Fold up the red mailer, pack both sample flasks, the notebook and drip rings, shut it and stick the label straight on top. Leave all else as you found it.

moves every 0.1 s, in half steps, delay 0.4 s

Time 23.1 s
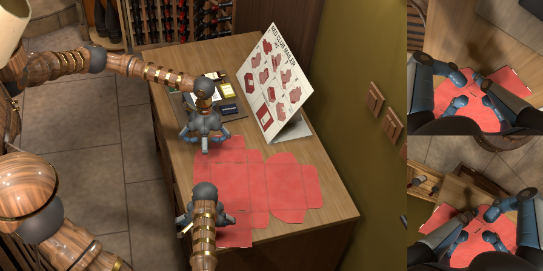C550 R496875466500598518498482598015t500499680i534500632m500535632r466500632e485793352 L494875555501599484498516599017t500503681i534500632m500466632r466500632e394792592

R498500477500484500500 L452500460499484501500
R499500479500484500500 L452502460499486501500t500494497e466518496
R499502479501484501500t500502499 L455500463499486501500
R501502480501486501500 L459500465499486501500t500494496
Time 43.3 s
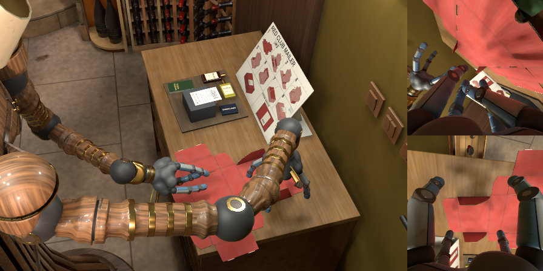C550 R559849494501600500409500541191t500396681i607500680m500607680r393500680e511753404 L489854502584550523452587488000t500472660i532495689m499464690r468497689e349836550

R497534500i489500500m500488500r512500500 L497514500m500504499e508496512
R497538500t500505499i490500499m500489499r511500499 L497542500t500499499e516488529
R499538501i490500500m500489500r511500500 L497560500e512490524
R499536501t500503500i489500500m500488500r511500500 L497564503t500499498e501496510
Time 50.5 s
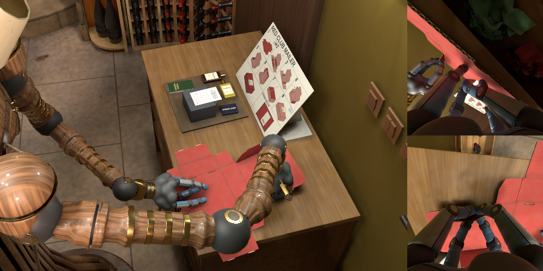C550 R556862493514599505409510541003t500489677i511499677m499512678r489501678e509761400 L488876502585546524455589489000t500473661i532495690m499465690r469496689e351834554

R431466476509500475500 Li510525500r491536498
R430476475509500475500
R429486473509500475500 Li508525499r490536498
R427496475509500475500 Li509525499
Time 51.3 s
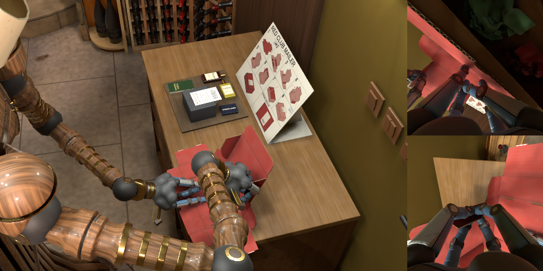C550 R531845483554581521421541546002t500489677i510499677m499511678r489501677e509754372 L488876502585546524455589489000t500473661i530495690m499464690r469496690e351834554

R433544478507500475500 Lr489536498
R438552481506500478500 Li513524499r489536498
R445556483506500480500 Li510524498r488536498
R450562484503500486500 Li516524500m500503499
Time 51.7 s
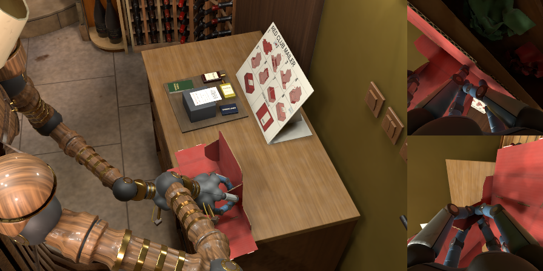C550 R517848478571565527432553550002t500489677i510499677m499511678r489501677e506764369 L488876502585546524455589489000t500473661i529495690m499464690r468496690e351834553

R459562486500500492500 Li518523501r488536498
R478540494m506474481 Li508523501r487536498
R496510501 Lm500502500
R519476509494498505500 Li507523502
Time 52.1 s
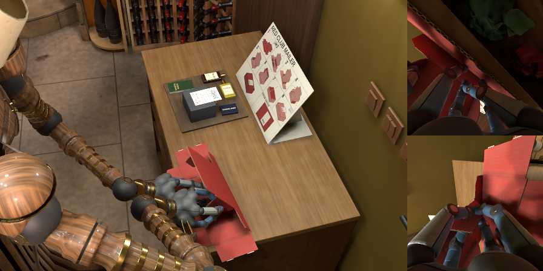C550 R505857473581550531442560555002t500489677i510499677m499511678r489500678e500779371 L488876502585546524455589489000t500473661i533496687m499464690r469496690e351834554

R539450516493498510500 Li507523502m500502500
R553444522489500518500 Lm500503499r488536497
R559446525488500525500e529426487 Li508522501
R566452526488500531500e529418490 Li511522502r487536497
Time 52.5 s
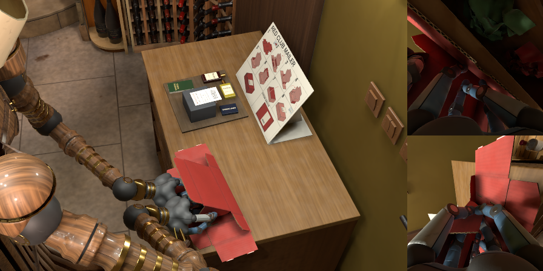C550 R501862472582548532443561555002t500489677i510499677m498511678r489500678e497786373 L488876502586546524455589489000t500473661i534496687m499464690r468496690e351834554

R570460528488498531500i476505484m507475482e524422497 Lr489536497
R574470529488498531500e523426504 Lr489536497
R577480530488498531500 Li509522501r486536497
R578488531488500531500 Li508522501r486536497
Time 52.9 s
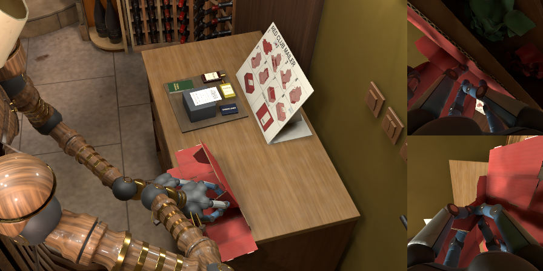C550 R513851477573562528434555551002t500488678i510499677m498510677r488500678e503773370 L488876501586546523455589489000t500473661i531496688m499465690r468496690e351834554

R573498528491500528500t500513492i483504489m504482488r519497488 Lr486536496
R543500517t500504498i495501497m502494497r506499497 Lr485536496
R513498505500498503500t500499500i501500500m500501500r499500500 Li509522501r482536496
Rt500499500i501500500m500501500 Lr482536496
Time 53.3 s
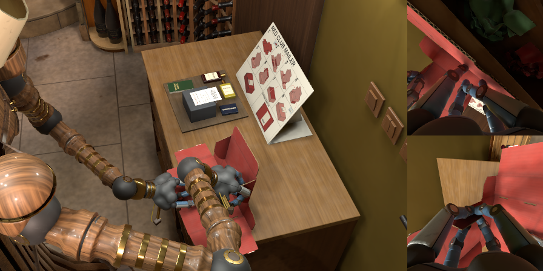C550 R528846483555581521422542546002t500488678i510499677m498510677r488500678e508757371 L488876502586546522455589489000t500473661i531495689m499465690r468496690e351834555

Rt500499499i501500499m500501499r499499499 Lr488536497
Rt500498499i502500499m500501499r499499499 Lr490536498
R500502500t500494499i506501500m501506499r494499499 Li512521501
Rt500489500i510501501m501509500r490499500 Lr492536499
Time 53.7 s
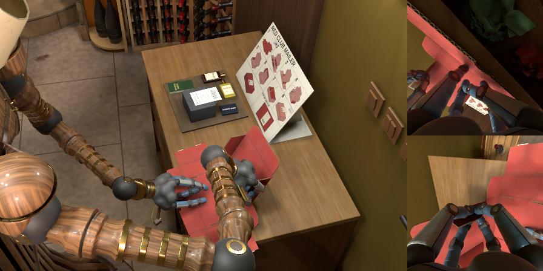C550 R536846486546587518417535544006t500487678i512498678m498512679r486501679e510751375 L489876501586546522455589489000t500473661i530495689m499465690r464496688e351834554

Rt500492501i509501502m501509501r490500501 Li513521501r492536499
Rr494500501 Li512521501r492536499
R494498500t500500501i503501501m501503501r498500501 Lr492536499
R482490495 Lr492536499
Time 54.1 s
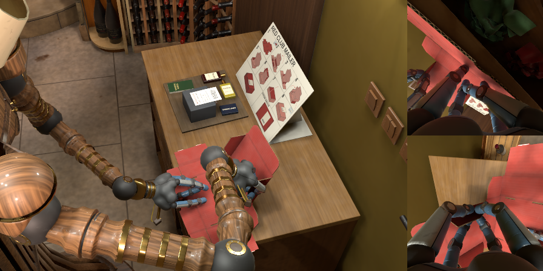C550 R536846485547586519417535544014t500482677i516499677m499516677r483500678e510751374 L488876502586546522455589489000t500473661i530495689m499465690r463496688e351834555

R468482489r501500500 Li510521501
R462480486 Li509521501r488536499
R458482484t500502500i498500500m500499500r503500500 L500524503i508521501r492536498
R446484477500502497500t500504498i494500497m500495497r506500497e499492487 L500506503
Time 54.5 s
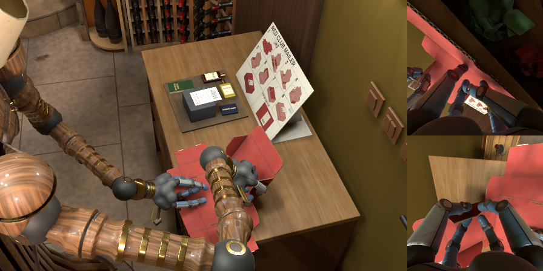C550 R535846485547586519418535544027t500476679i523500679m500523678r475500679e510751374 L488876502586546523455589489000t500473661i533495689m499465690r466496689e351834554

R430490469502502493500t500502500i498500500m500499500r502500500 L499488501i509520501
R422508463503500489500t500504498i494500497m500494497r506500497 L496474501
R418526456505500485500t500508496i489500494m500489494r511500494 L496470501497500508500i506514500r492528497
R417532455506500483500t500499501i502500501m500501501r498500501 L510478507497508517500i500501500r495519497e510496502
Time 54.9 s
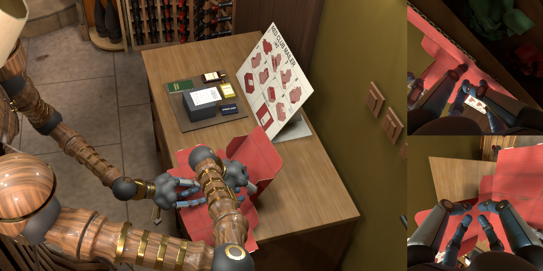C550 R526841482547586519418536545026t500477679i523500679m500523679r477500679e509750371 L488875502585546524455589489000t500473661i533497690m499465690r467498690e351834554

R415534456506500483500 L521488513496514525500i493487500r497509499
R416538460505500485500 L526494516496518528500i492483499r498501500
R418542467503500486500 L529496517498520530500t500499500r499495501
R418548486503502489500t500499500 L531494515496520528500i497490499r498492502
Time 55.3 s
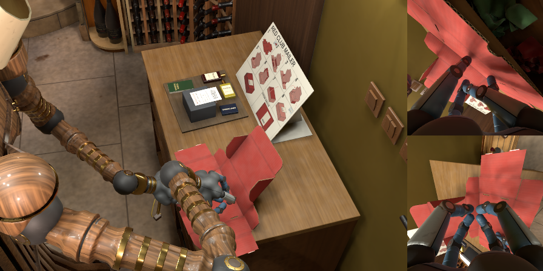C550 R510844473555580522422542546010t500484676i514500674m500514674r486500674e507755366 L489869502583551522451586489000t500473661i541517690m499465690r462524689e352834555

R419554504503502492500 L529492514498518527500t500497498r505479502
R423556523500500494500 L526492516498518527500t500497497r507478501
R428558534 L526494516498520527500r506483500
R432558541 L528494515498520527500t500498499m500502500r503488499
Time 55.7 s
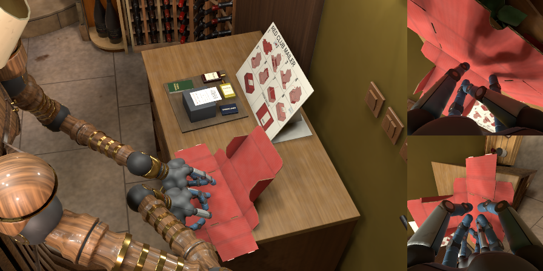C550 R492852465564573525426548548022t500479679i521500678m500521678r479500678e503768365 L495869505573568511432573496000t500473661i532500689m499465690r462526688e358832557

R439552538 L528494512499518525500t500498498
R464530520 L528494512499518525500
R488508505 L525500512499518525500m500504499
R499500499 L515520508m500505499
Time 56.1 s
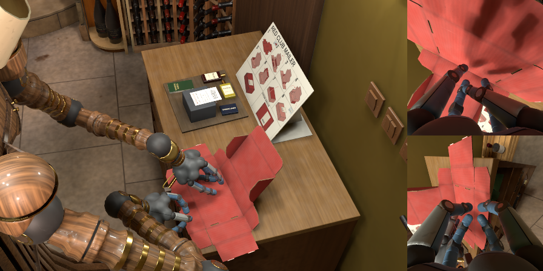C550 R476865471566570526428550548023t500478679i522500678m500521678r478500678e498786378 L501868508557582500418557506000t500472660i532495689m499464690r467502690e370830560

L504538502498504504500
L497538500
L497528500
L499524499t500498498r500502500
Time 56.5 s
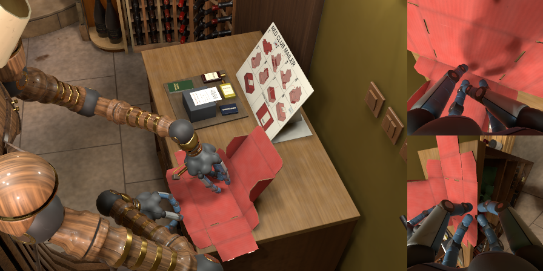C550 R469870475566570525428550548023t500478679i522500678m500521678r478500678e494795386 L507868511541591493410541517000t500472660i532495689m499464690r468497689e387822566

L501524499i500503500
Lt500499498i500505500r500506501
Lt500499499
Lt500500499i499506500m500503499r498507501
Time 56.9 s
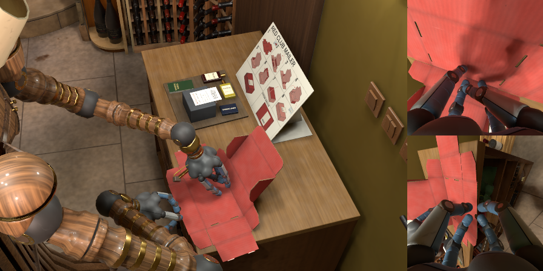C550 R469870475566570526428550548023t500478679i522500678m500521678r478500678e494795386 L506873511541591492411541518000t500472660i532491689m499464690r469493689e387822565

Lt500498498i498506500r497508501
R504512502 Lt500496496i497507500r497508501
R508530503500502500500 Lt500494494m500501500r496509501
R514534506 Lt500495495i498507500r496509501
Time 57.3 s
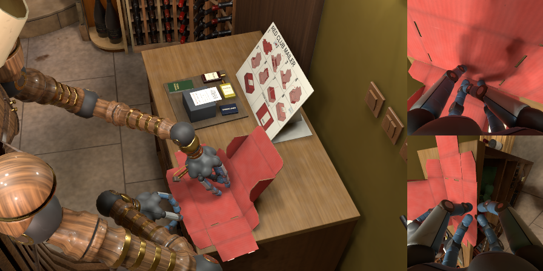C550 R469870475566571525428550548023t500478679i522500678m500521678r478500678e494795386 L506873511541591492411542518000t500473661i533492689m499464690r470493689e386823565

R519526509 Lt500496496i498508500r498509500
R522514509 Lt500497497m500502499r495510501
R524504508 Lt500500499i498508500
R518490505 Lr495510501
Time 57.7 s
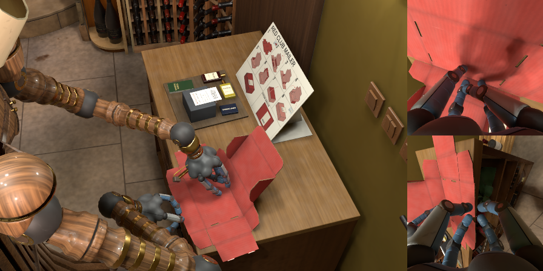C550 R471875475566570525429550549023t500478679i522500678m500521678r478500678e493796386 L507873511541591492411542518000t500471659i532493689m499464690r470494689e387823565

R508476503500500503500 Li499508500r495510501
R511466503503500506500 Lt500499500i500508500r495511501
R518460502508500509500 Lm500502500
R527456505517500512500m497498500 Li500509500r495511501
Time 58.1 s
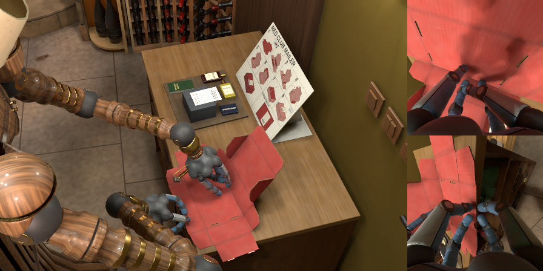C550 R476877477566571525429550549023t500478679i522500679m500521678r478500678e494795386 L507873511541591492411542518000t500472659i532493690m499464690r469495689e387823565

R537454507521500513500i497498499m495497499 Lr495511501
R545458510524498514500i496497499 Li499510500r494512501
R553468513525498515500m493496499
R559480516523498516500i497498499m493496499
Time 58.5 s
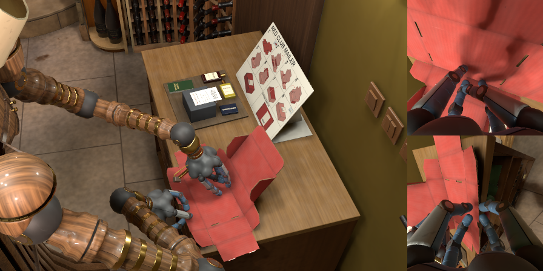C550 R478870478562573528426544551026t500478679i524502680m504524679r478500678e496791382 L507873511542591492411542518000t500472660i532493690m499464690r469495689e387823565

R562492516522498515500 Li500511500
R559502516517498512500i499500500m494496498e501468460 Lr495513501
R553512516510498510500i500499500
R546522517505496509500m500499499 Li500511500r496513501
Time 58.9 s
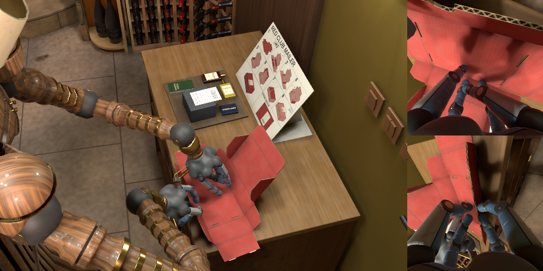C550 R487862480553574541421526556025t500478679i521499679m502523679r478500678e498781367 L507873511542591493411543518000t500472660i531493690m499464690r469495689e387823565

R536526515501496507500t500502499m503502501 Li500511500
R525518509m504502501 Li500512500
Ri503497502 L496524498500500506500r495513501
R500494500i505495504 Li501512500
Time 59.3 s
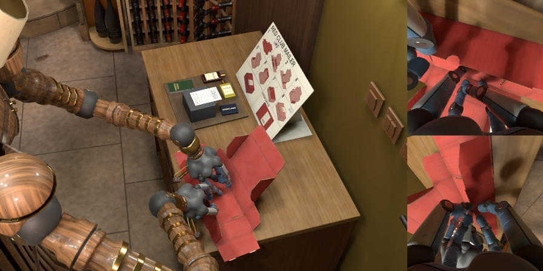C550 R498864484546575548419513557023t500477679i521501679m496519678r478500678e499775359 L507873511542590493411543518000t500472660i531494689m499464690r468496689e387823564

R483474494502502496500t500498501i508494505m500502501r499500501 Lr495514501
R477450475499500499500t500492500i514494504m500508500r493500500 Li502513500r496514501
R482430451496498504500t500487500i520496502m500513500r488500500
R495426439492500512500t500484500i525497500m500517500r483500500
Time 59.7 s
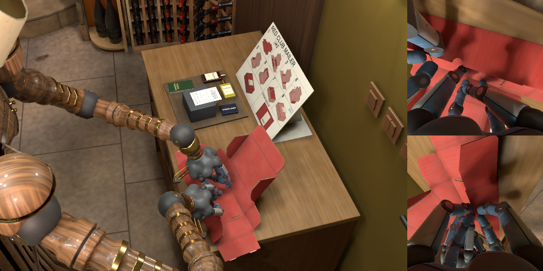C550 R501866485543576549417511555022t500479678i517503676m500521678r478500678e500772359 L507873511542591494411542518000t500472660i531494689m499464690r468496690e387823564

R506432439489504518500t500483500i527498498m500518500r481500500 Li500513500r493514501
R517450454487512521500t500483500i517502498m500519500r481500500 Li499513500r492514501
R526472473485520522500t500482500i512503499m500519500r481500500e518424511
R532488484485524522500t500482500i510503500m500519500r481500500e519442523
